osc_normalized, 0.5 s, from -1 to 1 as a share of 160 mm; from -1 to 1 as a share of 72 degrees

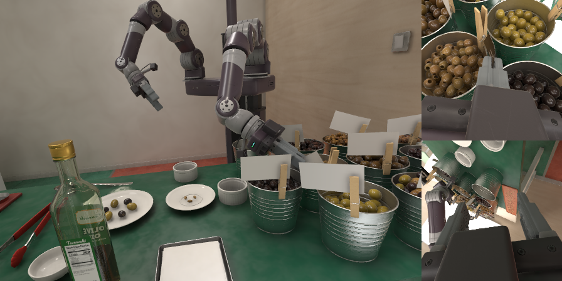R 456 -46 271, -3 73 -68, -61 -55 -57, 72. L 514 531 152, -8 85 -52, 97 -5 -23, 3. Camera 1052 690 376, -75 -60 -29, -61 79 -7

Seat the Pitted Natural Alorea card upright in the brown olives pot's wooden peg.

[0.000, 0.000, 0.000, 0.000, 0.000, 0.000, -0.54, 0.018, -0.045, 0.066, 0.004, 0.000, -0.031, 0.99]
